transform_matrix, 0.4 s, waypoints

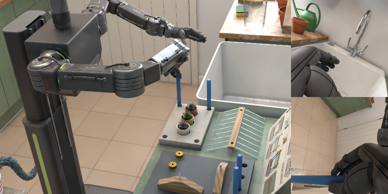R 427 154 177, 28 34 -90, -77 64 0, 10, tips 12 28 105, 20 50 106, 5 51 105, -9 35 48, -18 34 44. L 447 396 206, 70 -58 -43, -68 -73 -12, 81, tips 13 10 103, 18 -89 104, 3 -90 105, -11 -90 102, -24 -88 86. Base. Camera 820 -1308 1043, -29 79 -53, 95 29 -8
right matrix: -0.572 -0.772 0.276 0.427 -0.694 0.635 0.338 0.154 -0.437 0.002 -0.900 0.177; gripper: 0.010; thumb: 0.012 0.028 0.105; index: 0.020 0.050 0.106; middle: 0.005 0.051 0.105; ring: -0.009 0.035 0.048; little: -0.018 0.034 0.044
left matrix: 0.240 -0.676 0.697 0.447 -0.372 -0.727 -0.577 0.396 0.896 -0.121 -0.427 0.206; gripper: 0.081; thumb: 0.013 0.010 0.103; index: 0.018 -0.089 0.104; middle: 0.003 -0.090 0.105; ring: -0.011 -0.090 0.102; little: -0.024 -0.088 0.086
base: 0.000 0.000 0.000

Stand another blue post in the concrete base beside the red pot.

right matrix: -0.572 -0.773 0.276 0.427 -0.695 0.635 0.337 0.159 -0.436 0.001 -0.900 0.167; gripper: 0.000; thumb: 0.015 0.037 0.102; index: 0.019 0.045 0.104; middle: 0.006 0.047 0.104
left matrix: 0.240 -0.676 0.697 0.447 -0.373 -0.727 -0.577 0.396 0.896 -0.122 -0.426 0.206
